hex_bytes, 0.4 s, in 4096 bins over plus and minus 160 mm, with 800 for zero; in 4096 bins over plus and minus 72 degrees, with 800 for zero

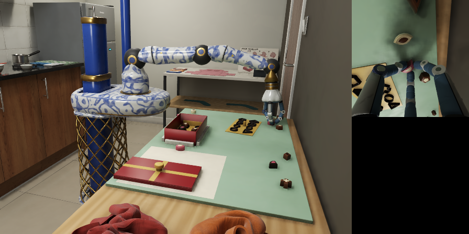R 462 394 1277, 9 98 -15, 45 -17 -87, 17, tips 0 -17 147, 14 9 146, -14 9 147. Base. Camera 424, 1 29 96, 100 -2 0

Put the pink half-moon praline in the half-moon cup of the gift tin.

8077B36DD800800800FBE800800800800800800800800800800800800
